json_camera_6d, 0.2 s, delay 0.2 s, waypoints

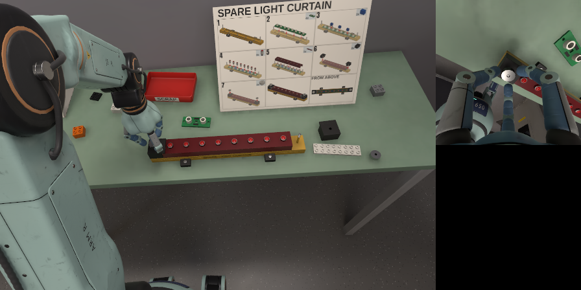R -178 -12 781, 7 52 85, 99 -12 -1, 34, tips 0 -25 147, 22 13 146, -22 12 147. Base. Camera 722, -7 -52 -85
{"arm": {"position": [-0.178, -0.012, 0.781], "rotation": [-0.096, -0.843, 0.529, 0.993, -0.120, -0.011], "gripper": 0.034, "thumb": [0.000, -0.025, 0.147], "index": [0.022, 0.013, 0.146], "middle": [-0.022, 0.012, 0.147]}, "base": [0.000, 0.000, 0.000]}

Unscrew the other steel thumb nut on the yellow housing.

{"arm": {"position": [-0.178, -0.007, 0.788], "rotation": [-0.088, -0.845, 0.528, 0.994, -0.113, -0.015], "gripper": 0.033, "thumb": [0.000, -0.025, 0.147], "index": [0.022, 0.012, 0.147], "middle": [-0.022, 0.013, 0.147]}, "base": [0.000, -0.001, 0.000]}
